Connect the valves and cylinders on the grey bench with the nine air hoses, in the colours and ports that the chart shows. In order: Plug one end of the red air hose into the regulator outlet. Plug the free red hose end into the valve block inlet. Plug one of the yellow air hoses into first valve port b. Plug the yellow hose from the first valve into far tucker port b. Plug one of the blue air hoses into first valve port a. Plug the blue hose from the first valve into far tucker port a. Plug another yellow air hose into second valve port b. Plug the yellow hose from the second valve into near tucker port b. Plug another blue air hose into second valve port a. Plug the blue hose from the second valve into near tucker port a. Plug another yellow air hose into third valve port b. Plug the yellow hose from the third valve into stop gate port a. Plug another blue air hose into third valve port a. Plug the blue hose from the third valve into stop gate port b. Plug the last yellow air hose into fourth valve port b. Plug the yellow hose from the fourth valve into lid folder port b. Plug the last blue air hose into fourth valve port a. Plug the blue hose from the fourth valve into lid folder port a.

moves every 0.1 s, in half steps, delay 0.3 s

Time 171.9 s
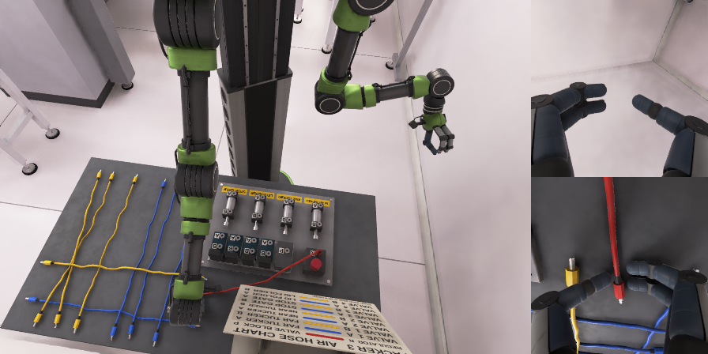C559 R452768293499600500515500401018t500482628i512517630m488517630e460672352 L654706400518547414503588548031t500524629i512476630m488476630e560686445

Rt500510494i500491496m500491496
Rt500507497i500493498m500492497
Rt500507498
Rt500508497i500493498m500491497
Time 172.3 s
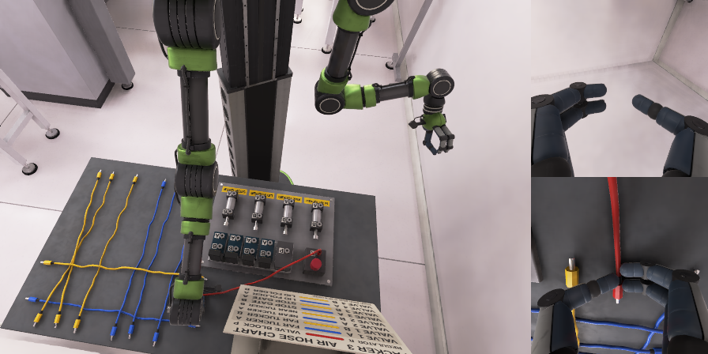C559 R452768293499600500515500401001t500491623i512508626m488510627e460672352 L654706399518547414503588548031t500524629i512476630m488476630e560686445

Ri500493497
Rt500509496i500492497m500490496
Rt500509495i500492496
Rt500510495m500490495
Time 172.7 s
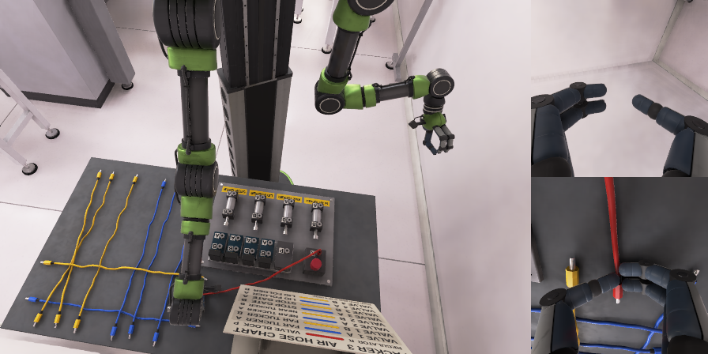C559 R452768293499600500515500401000t500491625i512508628m488509629e460672352 L654706399518547414503588548031t500524629i512476630m488476630e560686445

R499498502i500491495m500489494
R499492502
R499482504498494499500t500510494
R499468504496472499500
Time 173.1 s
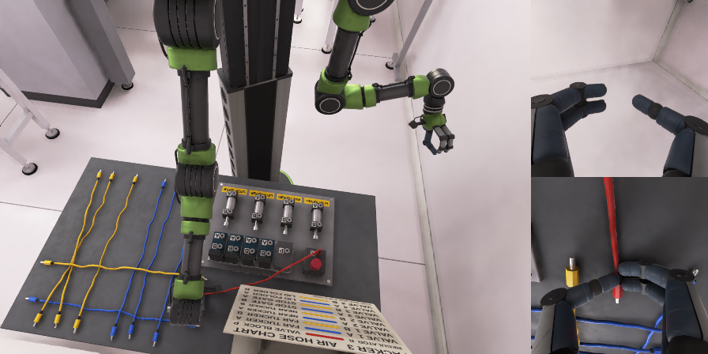C559 R452768293499600500515500401000t500492625i512508629m488509629e460672352 L654706399518547414503588548031t500524629i512476630m488476630e560686445

R499454504492444500500
R501446504490422499500
R501444504489416501500
R501458504493436502500
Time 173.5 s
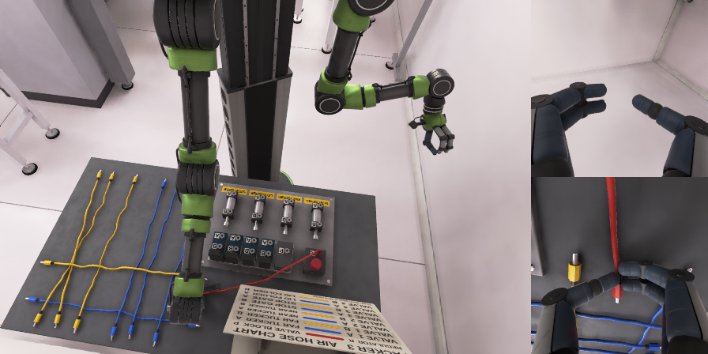C559 R452764293500600498527498404000t500492626i512507629m488509629e461675357 L654706399518547414503588548031t500524629i512476630m488476630e560686445

hold
hold
hold
hold
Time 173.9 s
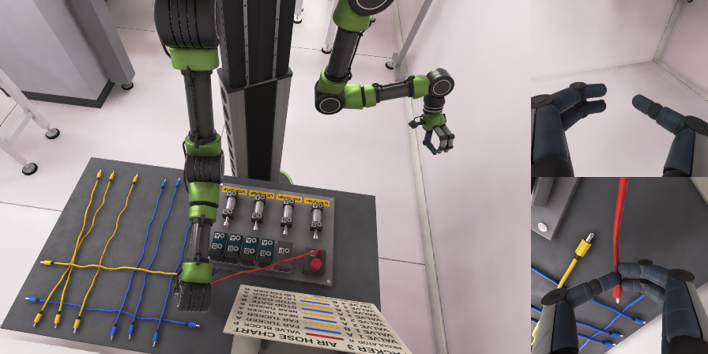C559 R452756293502600494561494421000t500492626i512507629m488509629e463679367 L654706400518547414503588548031t500524629i512476630m488476630e560686445

hold
hold
hold
R499490510489504482500
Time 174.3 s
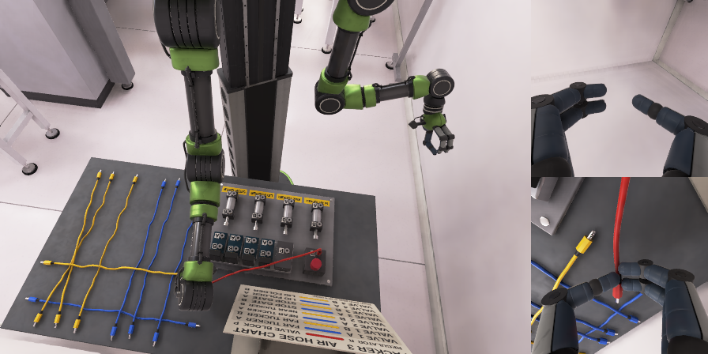C559 R452757293501600494562494422000t500492626i512507629m488509629e463679367 L654706399518547414503588548031t500524629i512476630m488476630e560686445

R501478517478508464500
R504464528470512449500
R508450536468514442500
R514440542468516442500
R519434546468518442500
